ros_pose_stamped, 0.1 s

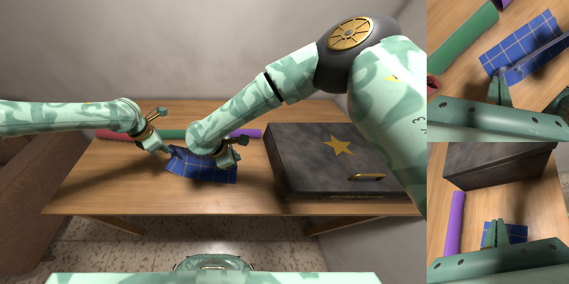R 457 -86 98, 24 -56 -79, -97 -18 -17, 2. L 495 178 97, 19 -27 -94, -84 -55 -1, 2. Base. Head 0 50. Camera 167 0 530, 64 0 -77, 0 -100 0
right_pose: {position: {x: 0.4573, y: -0.0860, z: 0.0978}, orientation: {x: 0.709, y: -0.626, z: 0.292, w: 0.140}}
right_gripper: {position: 0.0017}
left_pose: {position: {x: 0.4946, y: 0.1782, z: 0.0969}, orientation: {x: 0.868, y: -0.468, z: 0.149, w: 0.077}}
left_gripper: {position: 0.0018}
base: {forward: 0.0000, left: 0.0000, turn_left: 0.000}
head: {pan: -0.001, tilt: 0.872}

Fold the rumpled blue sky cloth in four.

right_pose: {position: {x: 0.4699, y: -0.0880, z: 0.0890}, orientation: {x: 0.702, y: -0.637, z: 0.286, w: 0.138}}
right_gripper: {position: 0.0000}
left_pose: {position: {x: 0.5070, y: 0.1766, z: 0.0878}, orientation: {x: 0.870, y: -0.464, z: 0.151, w: 0.075}}
left_gripper: {position: 0.0014}
base: {forward: 0.0001, left: -0.0001, turn_left: 0.000}
head: {pan: -0.004, tilt: 0.872}
